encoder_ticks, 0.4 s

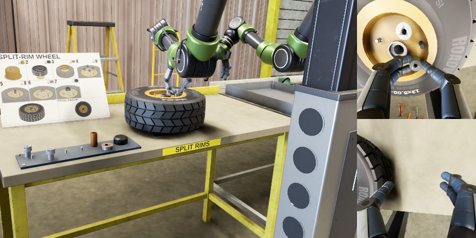R joints 6 22 90 44 -107 84, 623 -198 187, 22 4 -98, 17 -99 0, 99, tips 0 -58 146, 12 58 147, -12 57 147. L joints -12 22 85 42 -109 94, 560 44 159, 0 0 -100, -37 -93 0, 16, tips 0 17 145, 12 -16 146, -12 -16 145. Torso joints 768. Base. Camera -568 777 436, 80 -53 -29, -54 -84 5
2119,2294,3073,2547,834,3008,99,0,-58,146,12,58,147,-12,57,147,1908,2299,3019,2530,809,3122,16,0,17,145,12,-16,146,-12,-16,145,768,0,0,2048

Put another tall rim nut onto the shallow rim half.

2119,2294,3073,2547,834,3008,99,0,-58,145,12,58,147,-12,57,147,1913,2299,3037,2533,794,3135,23,0,21,145,12,-20,146,-12,-20,145,768,0,0,2048
